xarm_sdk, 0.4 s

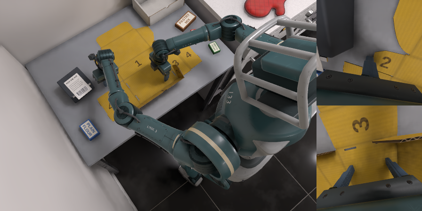R 481 12 15, 0 0 -100, -100 9 0, 91. L 610 252 14, 2 21 -98, -8 -97 -21, 0. Base. Camera 61 411 1121, 25 -23 -94, -67 -74 1
right.set_servo_cartesian([481.5, 12.2, 14.8, -180.0, -0.1, -95.0])
right.set_gripper_position(707)
left.set_servo_cartesian([610.2, 252.2, 13.7, -167.7, 0.1, -4.4])
left.set_gripper_position(0)
base.move(0.0, 0.0, 0.0)

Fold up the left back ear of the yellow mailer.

right.set_servo_cartesian([481.6, 12.1, -1.2, -180.4, 0.0, -95.0])
left.set_servo_cartesian([610.4, 245.2, 13.7, -167.8, 0.2, -4.5])
base.move(-0.2, 0.0, 0.0)
